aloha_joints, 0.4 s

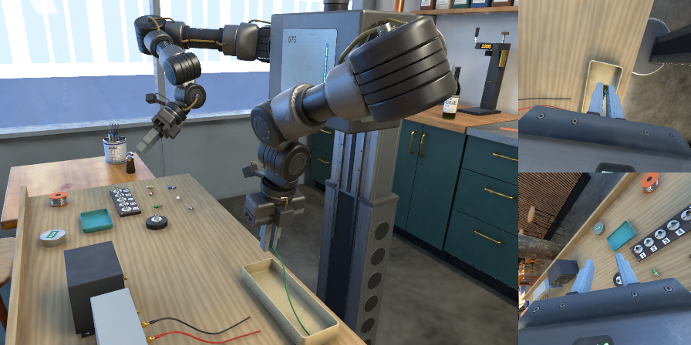R joints 97 39 -118 139 -68 -63 36, 503 -239 202, 74 10 -66, -30 -83 -46, 40. L joints 92 41 -119 131 -55 -15 -101, 373 218 102, 0 -20 -98, -100 5 -1, 7. Torso joints 844. Base. Camera 758 802 512, -49 -80 -34, -86 52 2
[1.602, 0.722, -2.077, 2.278, -0.968, -0.266, -1.762, 0.07, 1.687, 0.676, -2.067, 2.429, -1.194, -1.103, 0.632, 0.36, 0.844, 0.000, 0.000, 0.000]

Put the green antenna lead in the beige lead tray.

[1.465, 0.643, -2.105, 2.168, -0.888, -0.363, -1.823, 0.00, 1.684, 0.675, -2.068, 2.428, -1.193, -1.106, 0.632, 0.36, 0.845, 0.000, 0.000, 0.000]
